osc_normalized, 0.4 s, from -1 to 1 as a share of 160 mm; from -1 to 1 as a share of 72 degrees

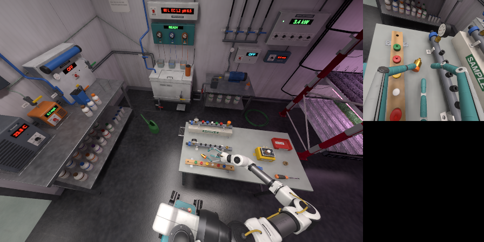R 521 -98 68, 25 66 -71, 92 -39 -3, 47, tips 0 -30 200, 26 15 199, -25 15 200. Base. Camera 49 12 1118, 58 18 -80, 30 -96 -1

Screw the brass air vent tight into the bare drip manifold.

[-0.002, -0.002, -0.055, 0.001, -0.008, 0.008, 0.46, 0.000, 0.000, 0.000, 0.000, 0.000, 0.000, 0.000, 0.000, 0.000, 0.000, 0.000, 0.000]
